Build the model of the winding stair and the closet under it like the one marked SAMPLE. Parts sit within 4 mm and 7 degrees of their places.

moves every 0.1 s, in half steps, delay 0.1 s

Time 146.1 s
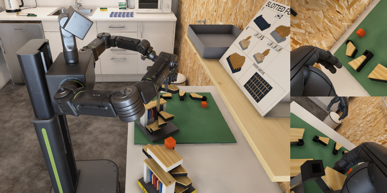C532 R527636492504600500524499597026t512516605i519553605m506556606r492536547l481535542e486603405 L527661585514599497403515518061t513498605i520424605m505424605r491466555l482467550e431623625

hold
hold
hold
hold
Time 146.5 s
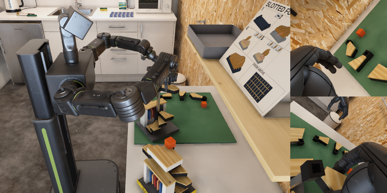C532 R527636492504600500524500597026t512516605i519553605m506556606r492536547l481535542e486603405 L527661585514599497403515518061t513498605i520424605m505424605r491466555l482467550e431623625

R496516498
R496534498501500498500
R496554498
R496564498e502522492
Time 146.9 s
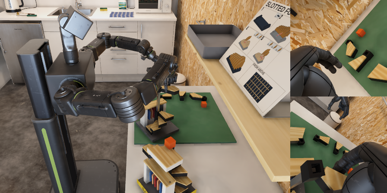C532 R527638492504600499524500597026t512516605i519553606m506556606r492536547l481535542e486604405 L527661585514599497403515518061t513498605i520424605m505424605r491466555l482467550e431623625

R496570498t503522494m498488495
R496574498
R496574498
R498576499
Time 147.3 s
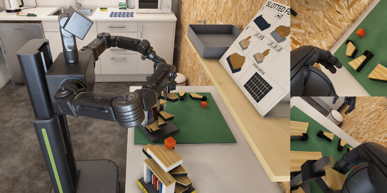C532 R527649492505600500524499597026t512516604i519553605m505556605r492536547l481535542e487608404 L527661585514599497403515518061t513498605i520424605m505424605r491466555l482467550e431623625

R498572499
R498568499
R498556499500500500500e505520503
R498542499499500502500
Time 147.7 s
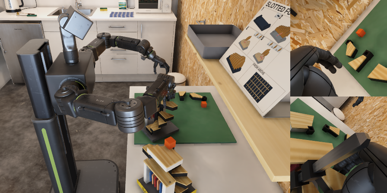C532 R527660492505600500524499597026t513516604i519552605m504556605r492536547l481535542e488614403 L527661585514599497403515518061t513498605i520424605m505424605r491466555l482467550e431623625

R498524499
R498510499
hold
hold
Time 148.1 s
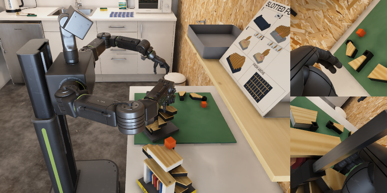C532 R527667492503600499524500597026t513516604i519552605m504556605r492536547l481535542e488615404 L527661585514599497403515518061t513498605i520424605m505424605r491466555l482467550e431623625

hold
Rt501522495i500491497m500489496
Rt501512498i500495499m500494498 L504504495t500505500i500494500m500494500
R498500499t500501500i500499500m500499500 L520512490501500503500t500506500m500493500
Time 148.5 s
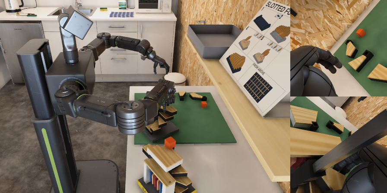C532 R527667492503600499524500597026t512516604i520552605m505556605r492536547l481535542e488615404 L527661585514599497403515518061t513498605i520424605m505424605r491466555l482467550e431623625

R498502499t500499500i499501500m500501500 L543524483502500505500e556494484
Rt500499500i499502500m500502500 L570538473502502510500e589488471
R498492499t500499500i499503500m500502500 L591550465502504510500
R499472497t500498500i500503500m500503500 L604558460504504511500
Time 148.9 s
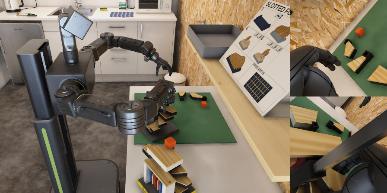C532 R527667492504600499524500597029t512514605i520554606m505558606r492536547l481535542e488616404 L532665583511599498402512519073t513503605i520418605m505418605r491466555l482467550e438622623

R502446490502504501500t501493500i500511500m500508500r500500501l500500501 L610562458504504511500
R506420477503514499500t500490500i500516500m500513500r500498505l501498504e483468483 L611562457504502511500
R512402459504524500500t500488499i500518499m500514499r500499504l500499503e471458471 L600556460504502511500
R518390447507534499500t500494499r500497504l501498505e464450468 L581544467503502508500
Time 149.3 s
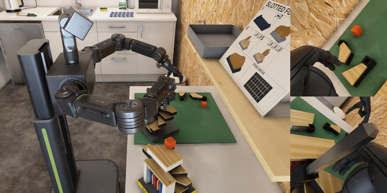C532 R528660491504600500526499596044t513508605i519564606m505566606r492536548l482535544e487613403 L550675577504600499402504521073t513504605i520418605m505418605r491466555l482467550e458622614

R522386439507538499500t500498500r500499504 L557530476
R523384436507540499500r500499504l500499503 L531516486
R523382436507540499500
R523384436507540499500t500501500l500500501
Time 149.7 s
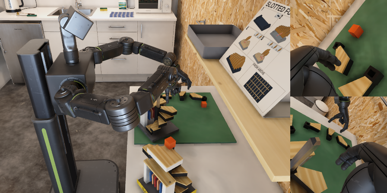C532 R532643482504600503545496589061t512502604i519576605m505575605r492533554l482533548e481606397 L561681573500600500403500522073t513504605i520418605m505418605r491466555l482467550e469624605

R523384436505540498500
R524384434506540496500l501500501e470460488 L498500499500500500500
R524384434506540496500e472458494
R523384436506542496500e476456500
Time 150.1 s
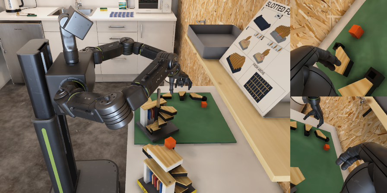C532 R536624472506600505564492577060t512503604i519576605m505575605r492533555l482533550e476600393 L562681573500600500402500522073t513504605i520418605m505418605r491466555l482467550e470625605

R523384436504540495500e480458506
R522386438504540495500
R520398443504536495500
R515418454504530495500
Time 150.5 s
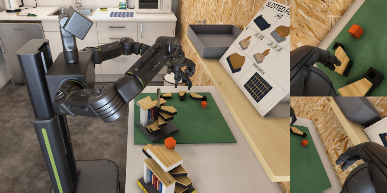C532 R541605462509599507579488560060t512503604i519576605m505575605r492533555l482533550e472593393 L562681573500600500402500522073t513504605i520418605m505418605r491466555l482467550e470625605

R510442469502520496500e490470511
hold
R501486494
hold
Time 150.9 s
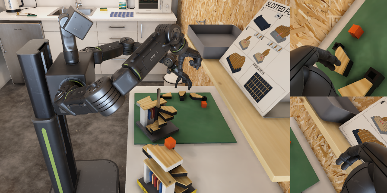C532 R543594456512599508586486549060t512503604i519576605m505575605r492533555l482533550e470588395 L562681573500600500402500522073t513504605i520418605m505418605r491466555l482467550e470625605

R498498499
hold
hold
hold
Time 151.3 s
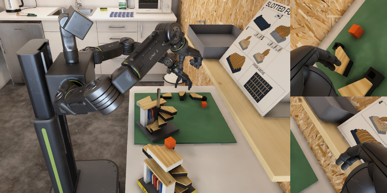C532 R544594455512599507586486548060t512503604i519576605m505575605r492533555l482533550e470588395 L562681573500600500402500522073t513504605i520418605m505418605r491466555l482467550e470625605

L497498501
R496500503 L498498504
hold
hold
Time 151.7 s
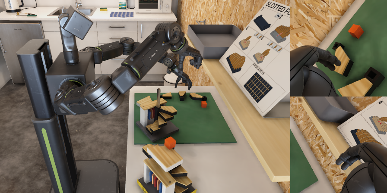C532 R544594455512599507586486548060t512503604i519576605m505575605r492533555l482533550e470588395 L562681573500600500402500522073t513504605i520418605m505418605r491466555l482467550e470625605

hold
hold
L496516498t500496500i499505500m500505500
L495534496
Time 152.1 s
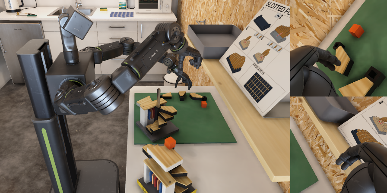C532 R543594456512599507586486548060t512503604i519576605m505575605r492533555l482533550e470588395 L562681573500600500402500522073t513504605i520418605m505418605r491466555l482467550e470625605

L495554496t500496500i500505500m500505500
L497560496t500496500i500505500m500505500
L498558499t500496500i500505500m500505500
L498546499t500496500i500505500m500505500
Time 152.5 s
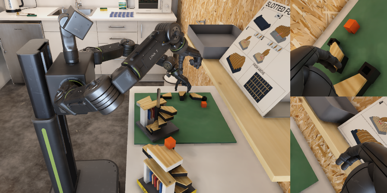C532 R543594456512599507586486548060t512503604i519576605m505575605r492533555l482533550e470588395 L561688573500600500403500522062t513499605i520424605m505423605r491466555l482467550e470628604

L497528501t500496500i500505500m500505500
Lt500496500i500505500m500505500
Lt500496500i500505500m500505500
Lt500496500i500505500m500505500
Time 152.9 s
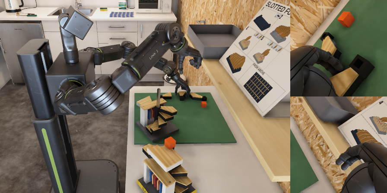C532 R543594456512599507586486548060t512503604i519576605m505575605r492533555l482533550e470588395 L561694573500600500402500522051t513494605i520431605m505430605r491466555l482467550e471631603

Lt500496500i500505500m500505500
Lt500496500i500505500m500505500
Lt500496500i500505500m500505500
Lt500496500i500505500m500505500
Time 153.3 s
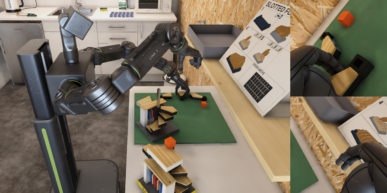C532 R543594456512599507586486548060t512503604i519576605m505575605r492533555l482533550e470588395 L561695573500600500402500522041t513490605i520437605m505436605r491466555l482467550e471631603

Lt500495500i500505500m500505500
Lt500495500i500505500m500505500
Lt500495500i500505500m500505500
Lt499500500i500505500m501500500
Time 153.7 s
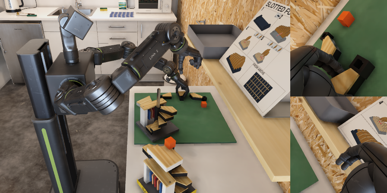C532 R543594456512599507586486548060t512503604i519576605m505575605r492533555l482533550e470588395 L561694573500600500402500522031t513485605i520443605m505441606r491466555l482467550e471631603

Lt500497499i500501499m500502499
Lt500489498i500504499m500505498r500500499l500500499
Lt502480496i499506498m500509497r500500497l501500498
Lt502476494i499510497m500511496
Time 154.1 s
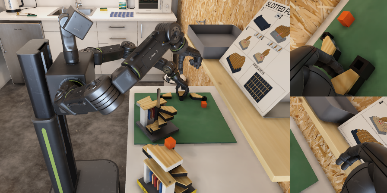C532 R543594456512599507586486548060t512503604i519576605m505575605r492533555l482533550e470588395 L561694573500600500402500522030t513486605i520445605m505441606r491466555l482467550e471631603

Lt502478494l501500498
Lt502478494i498511497m499512496r500500498l501500498
Lr500500498
Lr500500498l500500498
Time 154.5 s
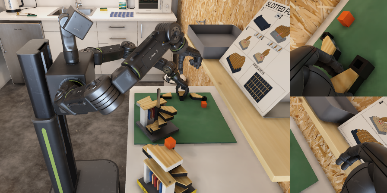C532 R543594456512599507586486548060t512503604i519576605m505575605r492533555l482533550e470588395 L561695573500600500402500522027t513483604i520445605m506442605r492466552l483467547e471631603

hold
Lr500500498l500500498
hold
hold
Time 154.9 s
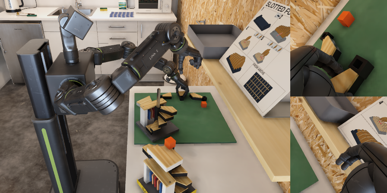C532 R543594456512599507586486548060t512503604i519576605m505575605r492533555l482533550e470588395 L561695573500600500402500522027t513483605i519445605m505442605r492467550l482467545e471631603

L498486499r500499498l500499499
L496468498
L491442482500506500500
R496498498 L480424462500516500500e497462507
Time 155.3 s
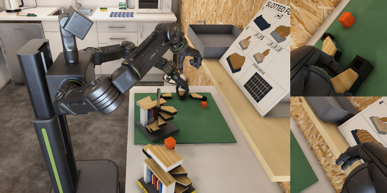C532 R543594456512599507586486548060t512503604i519576605m505575605r492533555l482533550e470588395 L561693573500600500402500522027t513483605i519445605m505442605r492466548l482466544e471630604

L468414436500526500500r500499499l500499499e495460506
L457412416500534500500
L453412403500538500500
L451412398500540500500
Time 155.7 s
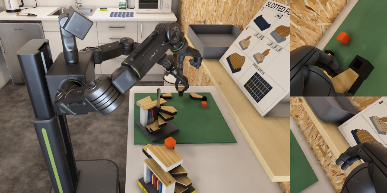C532 R543594456512599507586486548060t512503604i519576605m505575605r492533555l482533550e470588395 L558681564500600500406500533027t513483605i519445605m505442605r492465547l482465543e469624605

L451412398500540500500
L449414397499542502500
L449414397499542502500e517464477
L449414397499542502500
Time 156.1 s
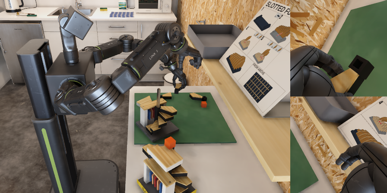C532 R543594456512599507586486548060t512503604i519576605m505575605r492533555l482533550e470588395 L551667548501600500415500553027t513483605i519445605m505442605r492465547l482465543e470619604

L451412398499540502500
L449412397499540502500
L449414397499540502500
L449414397500542500500
